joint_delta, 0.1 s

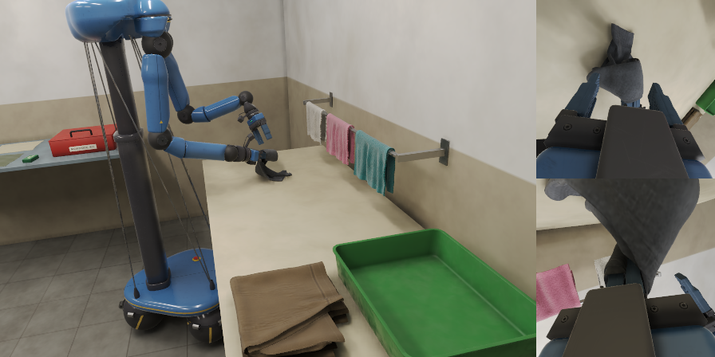R joints -15 -14 87 86 -10 89, 507 -63 118, 86 41 -29, -43 90 -2, 7. L joints -20 6 103 16 -84 46, 507 -4 185, 28 -40 -87, 34 -81 48, 77. Torso joints 787. Base. Camera 159 -1850 702, 17 92 -36, 97 -21 -7

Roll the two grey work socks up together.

R501500500499499502494 L474551455461438527508 B500500500
